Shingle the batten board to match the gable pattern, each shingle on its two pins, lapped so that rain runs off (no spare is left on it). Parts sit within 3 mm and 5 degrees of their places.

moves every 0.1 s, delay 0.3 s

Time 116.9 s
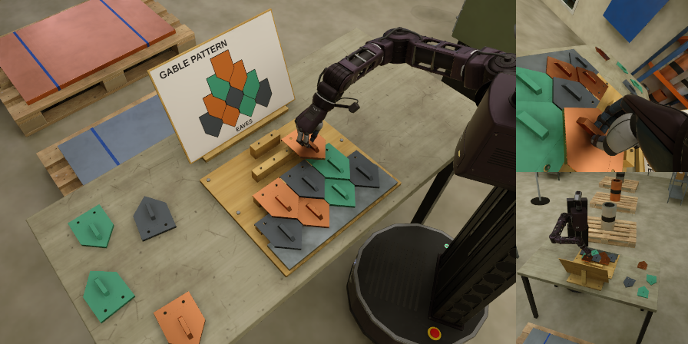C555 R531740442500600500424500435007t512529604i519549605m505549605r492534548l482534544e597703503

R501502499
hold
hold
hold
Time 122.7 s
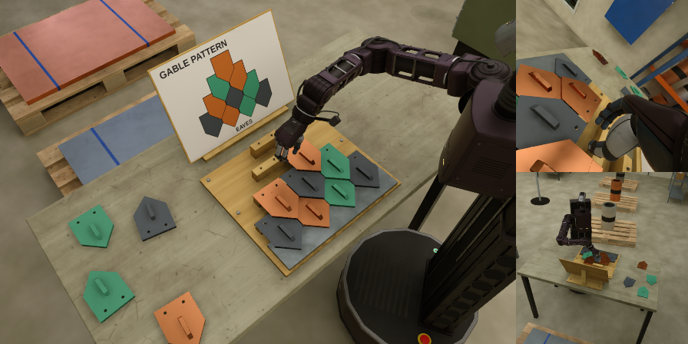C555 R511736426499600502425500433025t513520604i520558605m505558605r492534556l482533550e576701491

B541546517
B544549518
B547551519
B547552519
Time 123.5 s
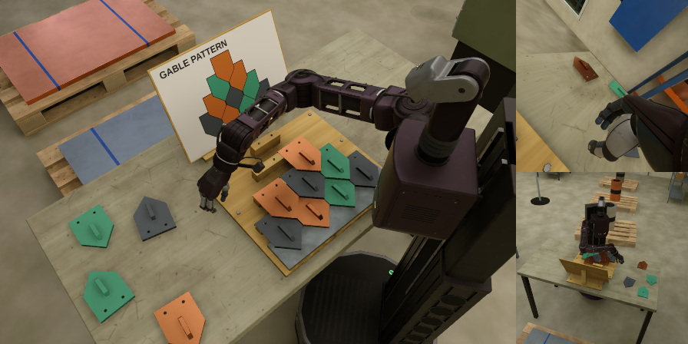C555 R463737387499600501432500426025t513520604i520558605m505558605r492534556l482533550e519701456

B545550518
B543548518
B541545517
B538542515
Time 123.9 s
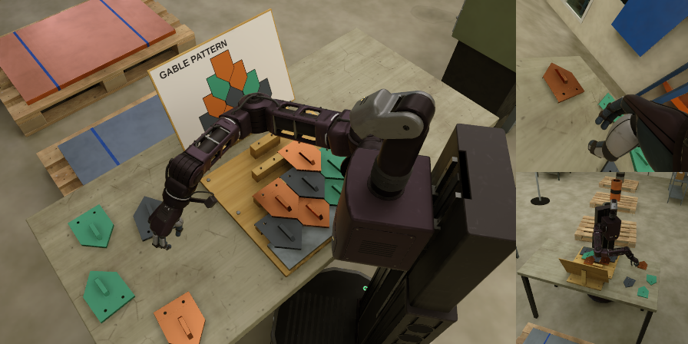C555 R437737361499600502437500422025t513520604i520558605m505558605r492534556l482533550e489701434

B534538514
B531535513
B528530511
B523525509
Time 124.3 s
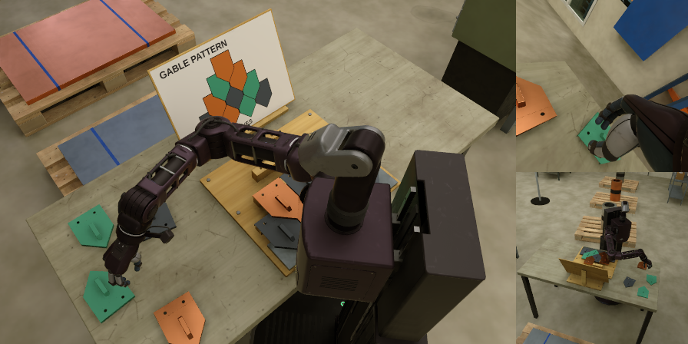C555 R418737340499600501441500420025t513520604i520558605m505558605r492534556l482533550e466701415

B518520507
B513515505
B508509503
hold
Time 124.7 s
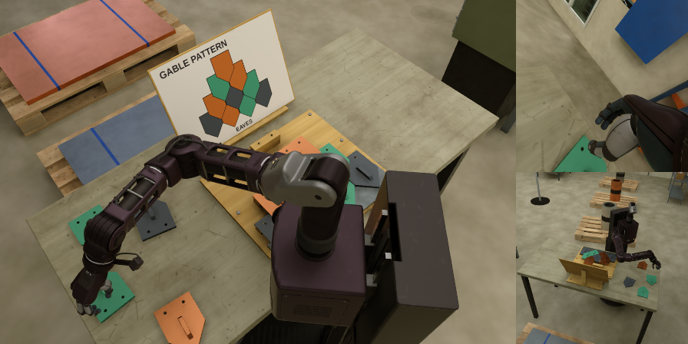C555 R406737326499600501443500418025t513520604i520558605m505558605r492534556l482533550e452701402

hold
hold
hold
hold
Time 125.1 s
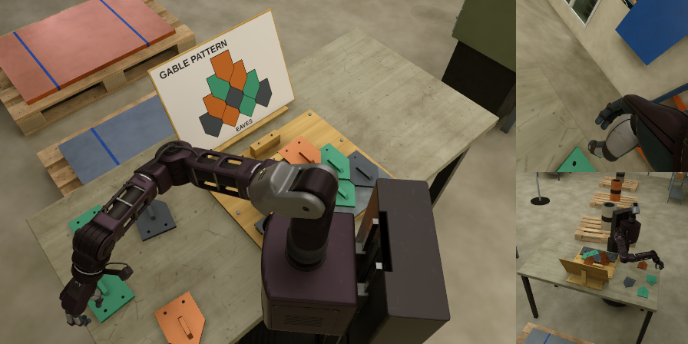C555 R404736323499600501443500418025t513520604i520558605m505558605r492534556l482533550e450701400

hold
R501500499
hold
hold
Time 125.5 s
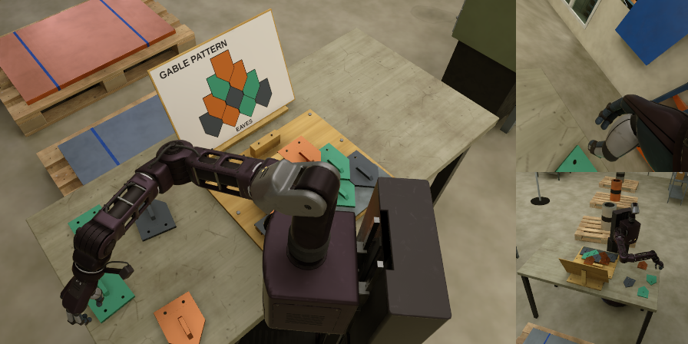C555 R404737323499600501443500418025t513520604i520558605m505558605r492534556l482533550e450701400

hold
R500499509500501500500
R500499522500503500500
R500499538500505500500
R500500550500507500500
R499500560500508500500
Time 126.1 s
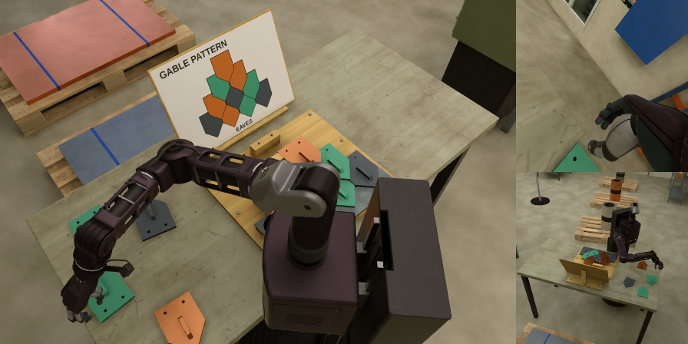C555 R404736329499600501441500419025t513520604i520558605m505558605r492534556l482533550e451701403

R498499566500509499500
R498499569500509499500
R496499568500509499500
R490499567500509500500e526491524
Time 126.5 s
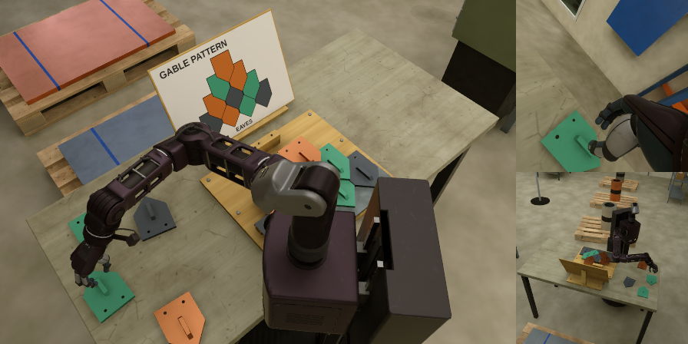C555 R403736351499600501433500425025t513520604i520558605m505558605r492534556l482533550e462701418

R480499562500508500500
R463501546500505500500
R450505529500503500500
R456515512
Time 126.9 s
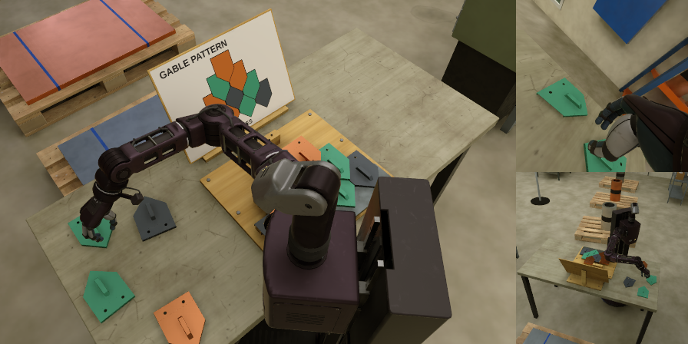C555 R397736382500600500424500435025t513520604i520558605m505558605r492534556l482533550e473698428

R472523503
R487521499
R496513499
R500506498
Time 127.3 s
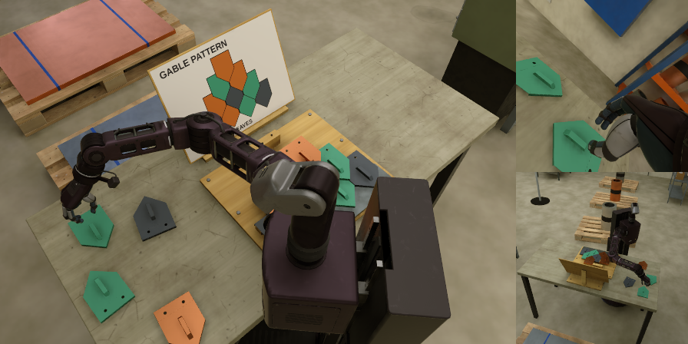C555 R382742387500600499423500436025t513520604i520558605m505558605r492534556l482533550e463700419

R501503498
hold
hold
hold
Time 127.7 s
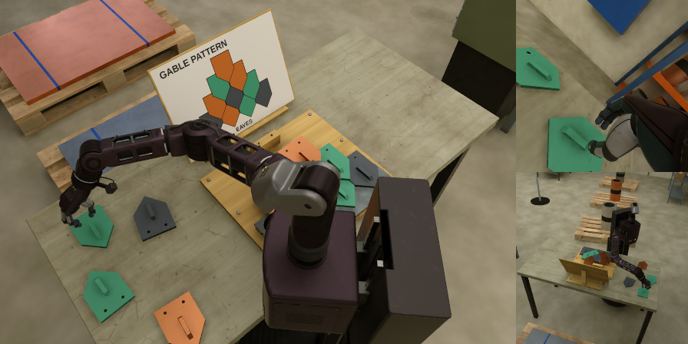C555 R381746387500600500423500436025t513520604i520558605m505558605r492534556l482533550e462702417

hold
R505510498500501500500
R508521497i500501500
R506526498t500504499i500499500m500497499r500500499
R503524499t500504500i500497500m500496500r499500500
R501517499i500499500m500498500
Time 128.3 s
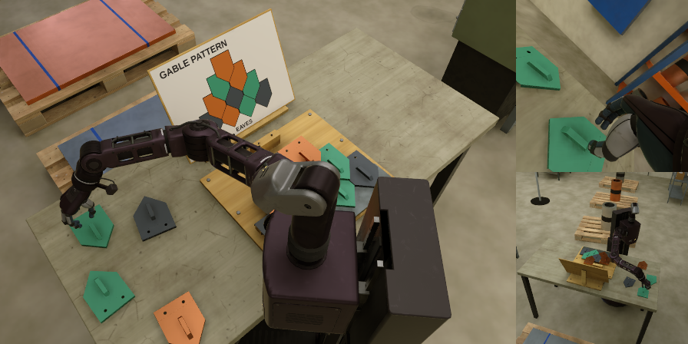C555 R382749387500600500423500437025t513520604i520558605m505558605r492534556l482533550e464704418

R501510499t501508498i499496499m500496499r500500498l500500498
R501504499t500501500i500499500m500499500r501500500l501500500
Rt500506499i500497500m500496499r500500499l500500499
Rt501510497i500495499m499495498r500500498l500500498
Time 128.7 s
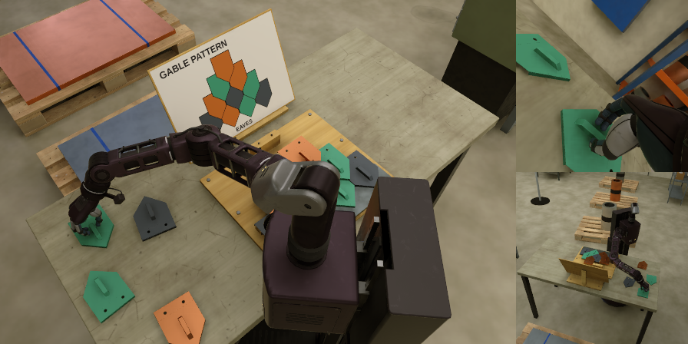C555 R383758387500600500422500437018t513525604i520556605m505555605r491534555l482533550e464708417

Rt501512496i499493498m499493497l500500498
Rt501512496i499493498r500500498l501500498
R501499499t501510497i500496499m500494498r500500498l501501498
R501494499r500500498
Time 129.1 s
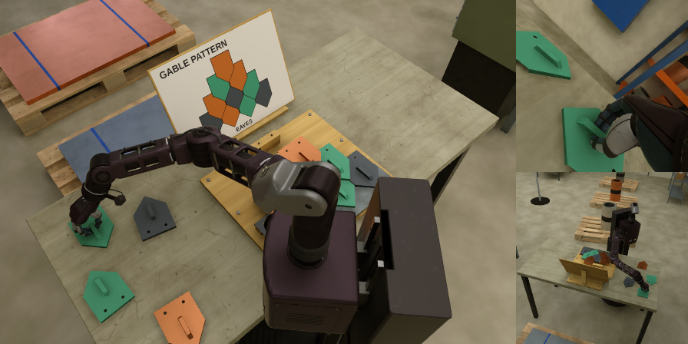C555 R383758387500600500422500437009t513530603i519551604m505551604r492534553l482533548e464708417

R501487499r500500498l500500498
R502476498t501510497i499495499m500493498r500500498l500500498e500486506
R506467498
R515460498t500511497r500500498l500501498
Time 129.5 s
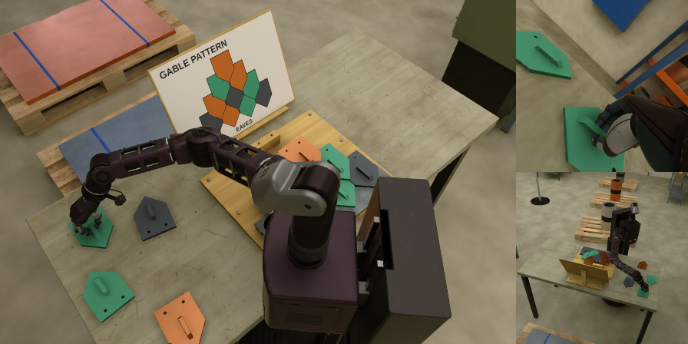C555 R383757387500600500422500437008t513530603i520551604m505551604r492534551l482534546e464707417

R524460497
R533469496t500512495i499494498m499493497r500501498
R537480495
R533490495500500499500
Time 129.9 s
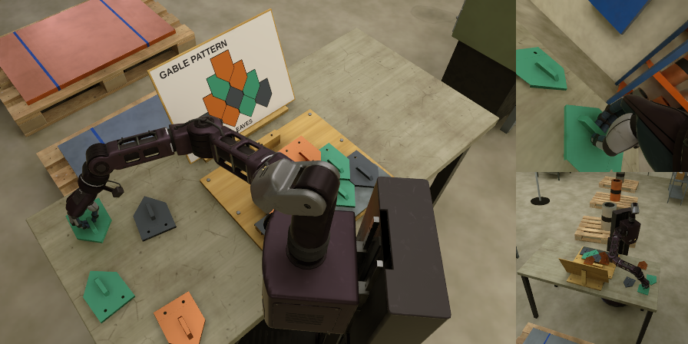C555 R387743386500600500422500437008t514530603i519551605m505550604r492534549l482534544e468700424

R526495496
R514499497
Rt499512496m500492497r499501499l500501500
R501499499
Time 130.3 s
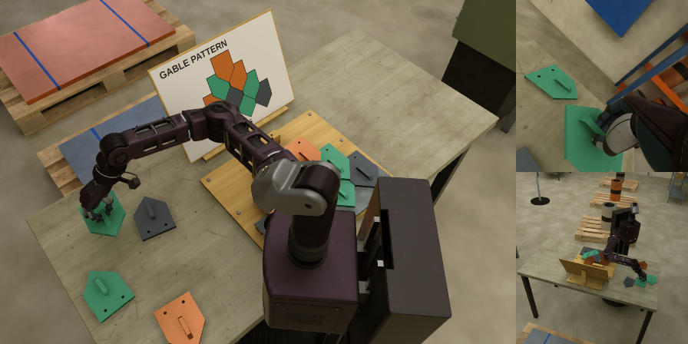C555 R400736385500600500422500437007t514530603i519551605m504550604r492535547l482535543e477698430

hold
hold
B497499498
B488497492
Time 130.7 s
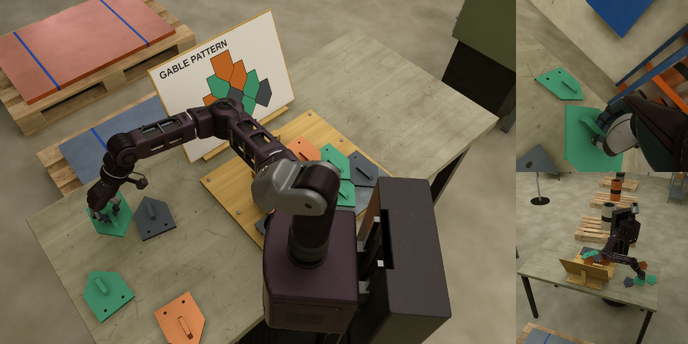C555 R402736385500600500422500437007t513530603i519551604m505549605r491535547l482535543e478698431

R502499499 B476495485
B463493477
B452491470
B445489465
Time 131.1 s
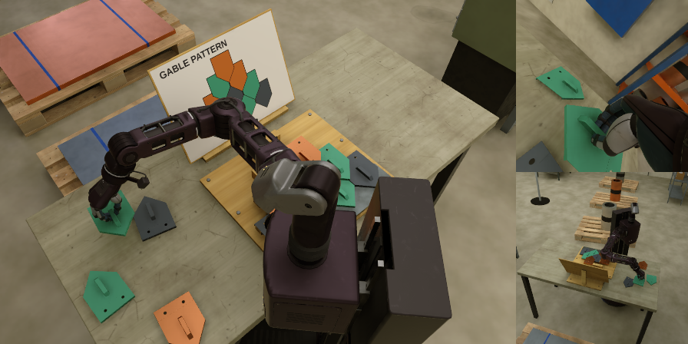C555 R406737387501600500421501438007t513530603i519551604m505549605r491535547l482535543e485698433

B440489462
B438489461
B439489461
B445489464
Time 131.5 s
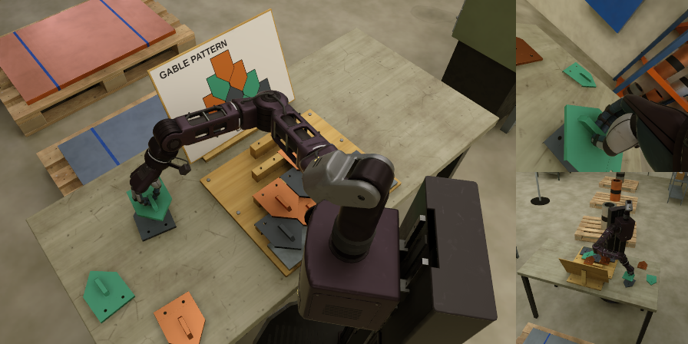C555 R435736400500600500416500446007t513530603i519551604m505549605r491535547l482535543e520698439

B451490469
B460492475
B472495482
B485497490
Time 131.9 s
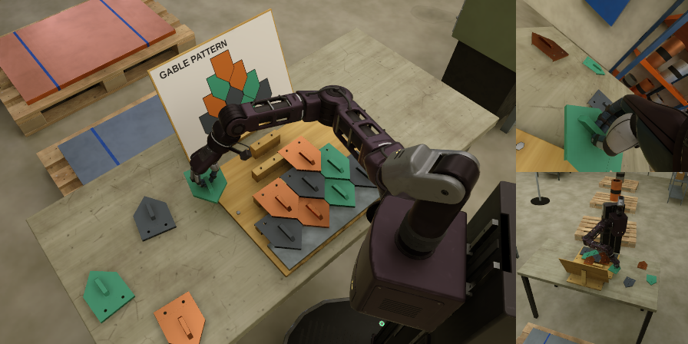C555 R470736412500600500410500456007t513530603i519551604m505549605r491535547l482535543e557698441

hold
hold
hold
hold
